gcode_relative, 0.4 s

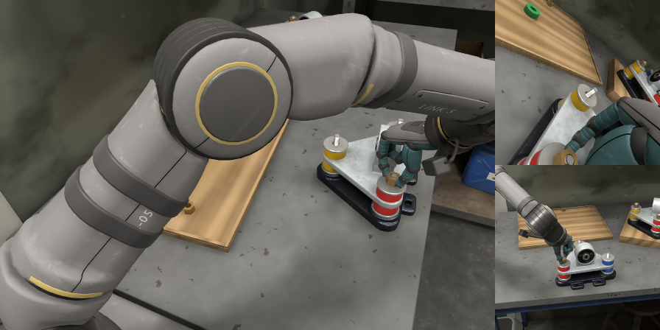R 481 -251 97, 0 0 -100, 61 79 0, 7, tips 13 25 105, 15 51 105, 5 38 59. Base. Camera 12 -246 516, 66 34 -67, 41 -91 -6

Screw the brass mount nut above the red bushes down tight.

G91 G1 X0.0 Y0.0 Z0.0 A0.0 B0.0 C0.0 S13.4
M100 (thumb) -3.1 -17.5 3.1
M100 (index) -3.8 16.6 3.9
